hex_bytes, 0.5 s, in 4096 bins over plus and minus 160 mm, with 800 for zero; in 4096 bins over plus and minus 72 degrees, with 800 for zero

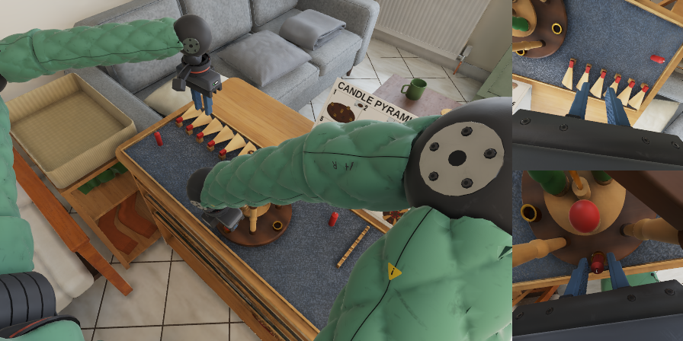R -63 738 400, 13 98 16, 76 0 -65, 30. L -136 579 668, 0 100 0, -81 0 59, 27. Camera 1566, 1 79 61, 100 -2 0

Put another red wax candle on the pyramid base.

81D840544800800800B9F7374D08E581182D7DABAE
